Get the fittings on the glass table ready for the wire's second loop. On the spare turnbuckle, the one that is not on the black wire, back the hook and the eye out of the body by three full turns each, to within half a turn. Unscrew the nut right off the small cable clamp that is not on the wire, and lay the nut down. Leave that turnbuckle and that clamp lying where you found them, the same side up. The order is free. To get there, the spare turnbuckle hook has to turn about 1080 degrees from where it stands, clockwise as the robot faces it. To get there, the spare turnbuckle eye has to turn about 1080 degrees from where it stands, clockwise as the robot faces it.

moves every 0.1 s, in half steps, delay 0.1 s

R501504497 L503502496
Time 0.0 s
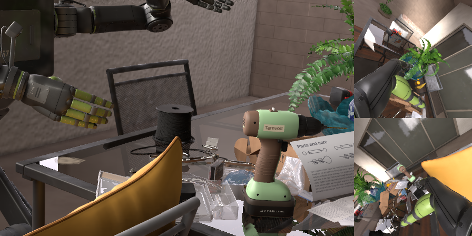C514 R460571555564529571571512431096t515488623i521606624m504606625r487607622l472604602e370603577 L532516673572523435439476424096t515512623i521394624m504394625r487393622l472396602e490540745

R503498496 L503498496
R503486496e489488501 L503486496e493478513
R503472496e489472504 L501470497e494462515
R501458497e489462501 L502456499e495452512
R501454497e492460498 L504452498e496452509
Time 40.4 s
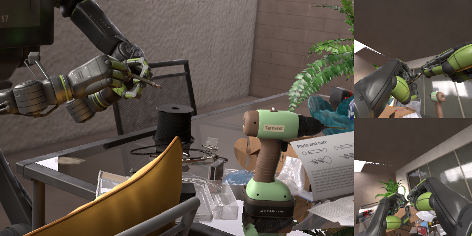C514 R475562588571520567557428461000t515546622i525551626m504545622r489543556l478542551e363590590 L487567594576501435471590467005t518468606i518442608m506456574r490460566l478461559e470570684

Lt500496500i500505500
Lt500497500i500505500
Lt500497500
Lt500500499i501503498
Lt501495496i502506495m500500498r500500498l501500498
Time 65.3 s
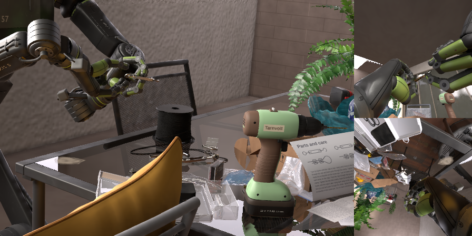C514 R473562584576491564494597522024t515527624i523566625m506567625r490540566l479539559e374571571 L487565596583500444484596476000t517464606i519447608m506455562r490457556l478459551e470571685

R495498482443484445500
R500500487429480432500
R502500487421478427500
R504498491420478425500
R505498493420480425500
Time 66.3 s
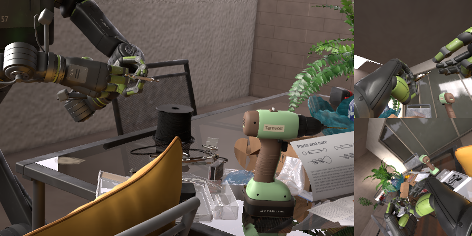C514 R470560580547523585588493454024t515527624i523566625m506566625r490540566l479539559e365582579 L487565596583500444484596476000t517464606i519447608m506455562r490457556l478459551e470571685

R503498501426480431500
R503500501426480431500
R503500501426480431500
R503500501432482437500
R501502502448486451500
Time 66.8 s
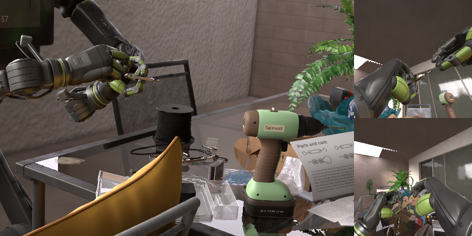C514 R470560580554545571564423499024t515527624i523566625m506566625r490540566l479539559e375582583 L487565596583500444484596476000t517464606i519447608m506455562r490457556l478459551e470571685

R503504501467490468500
R504504498483496486500
hold
hold
hold
R505506502481494481500
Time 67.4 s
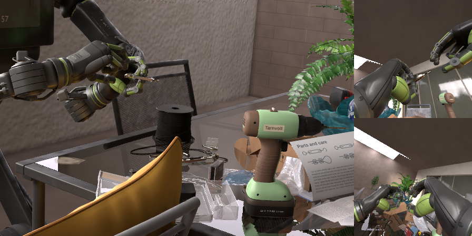C514 R470560581558547566552416514024t515527624i523566625m506566625r490540566l479539559e377581583 L487565596583500444484596476000t517464606i519447608m506455562r490457556l478459551e470571685

R509508504461490462500
R509508504454488457500
R509508504456488460500
R514510508472492474500
R521510514
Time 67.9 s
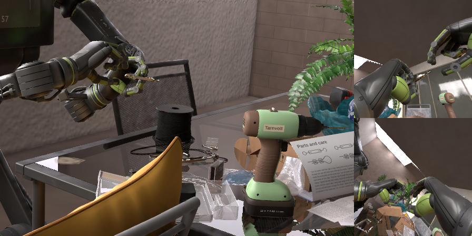C514 R471561582568547556521414547024t515527624i523566625m506566625r490540566l479539559e383578583 L487565596583500444484596476000t517464606i519447608m506455562r490457556l478459551e470571685

R521508514
R519506510
R515506506e487508500
R511506503e482508496
R507506501
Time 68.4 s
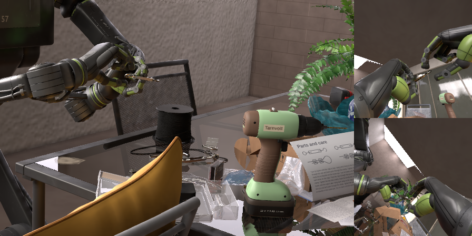C514 R475562585569547556519415548024t515527624i523566625m506566625r490540566l479539559e384578583 L487565596583500444484596476000t517464606i519447608m506455562r490457556l478459551e470571685

hold
hold
Rt500504500i500496500m500495500
hold
Rt500504500i500495500m500495500
Rt500504500i500495500m500495500
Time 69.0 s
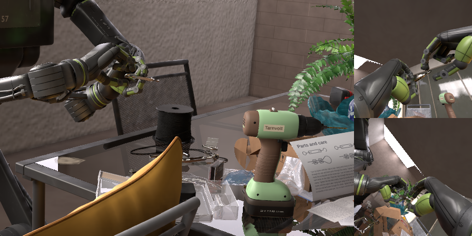C514 R475562586569547556519415548017t515530624i523563625m506562625r490540566l479539559e384578583 L487565596583500444484596476000t517464606i519447608m506455562r490457556l478459551e470571685

Ri500495500m500495500
Rt500503500i500495500m500495500
Rt500504500i500495500m500494500
Rt500504500i500495500m500500499
Rt500504500i500495500m500501499
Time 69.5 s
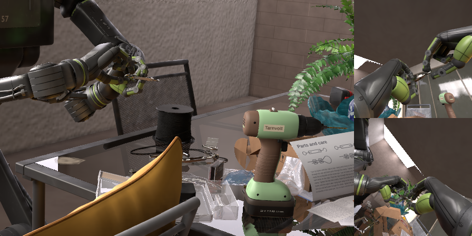C514 R475562586569547556519415548006t515535624i523555626m506556626r490540566l479539559e384578583 L487565596583500444484596476000t517464606i519447608m506455562r490457556l478459551e470571685

Rt500504500i500496500
Rt500504500i500499499
Rt501502499i500497499m500499500
Rt501506498i499496498m500496499r500500498l500501498
Rt501506497i499495498r500500497l500500497
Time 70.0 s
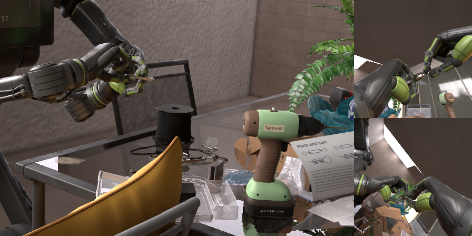C514 R475562586569547556519415548002t515538624i524553626m506557625r490540566l479539559e384578583 L487565596583500444484596476000t517464606i519447608m506455562r490457556l478459551e470571685

Rt501507498i498494498m500496499
Rt501505499i499495499r500500497l501500498
Rr500500497l501501498
Ri499494498l501501498
Rt502506498m500498499r500500497l500500498
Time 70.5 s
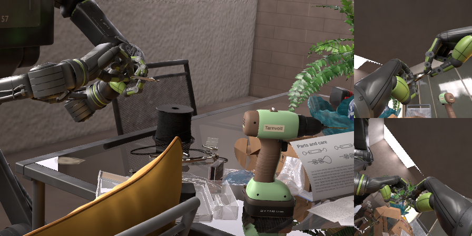C514 R475562586569547556519415548000t514541624i524551626m506553624r490540561l479540555e384578584 L487565596583500444484596476000t517464606i519447608m506455562r490457556l478459551e470571685

Rt502503499i499496498m499500500l500500498
Rr500501498l500501499 Lt502489495i503512491
Rm500501500
R505504497506500506500r500502500
R505504497515504515500
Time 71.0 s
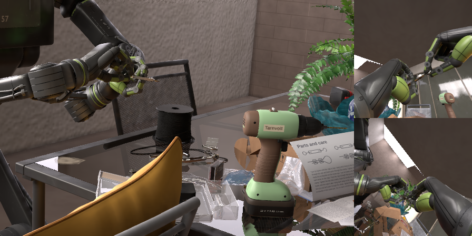C514 R475562586568547556520414548000t514541624i525551625m506553624r490541559l479541553e384578583 L487565596583500444484596476000t517464606i519447608m506455562r490457556l478459551e470571685

R506504494530510529500
R508504493549514548500
R508504493565518560500i498495499m500499500
R508506493569520565500t502505499
R506506494573520567500t503506498i498494498m500498500r499500499l500500499
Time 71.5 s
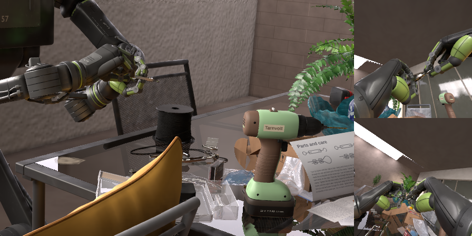C514 R476562585556547568558419508000t514541624i524551626m506553624r490542559l479541553e378582585 L487565596583500444484596476000t517464606i519447608m506455562r490457556l478459551e470571685

R506506494573520567500t503508498r499501498
R506508494573520567500t503509497i498493497m500498499l500501498
R504508495570520566500t503509497r500501498
R504510495570520566500
R504510495573520567500t503509497i498492497m500498499
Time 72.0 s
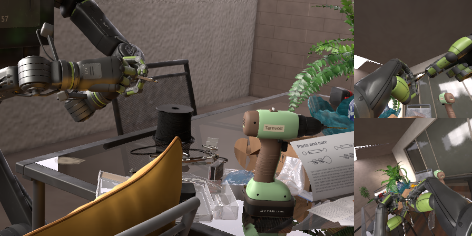C514 R476563585547527584588482457000t514542624i524550625m506552624r490543557l478542551e368582580 L487565596583500444484596476000t518464606i519447608m506455562r490457556l478459551e470571684

R503508496573520567500
R501508497572520570500
R502508499572520570500
R502508499574522569500t502509497i497494498
R500508500574522569500e499478478
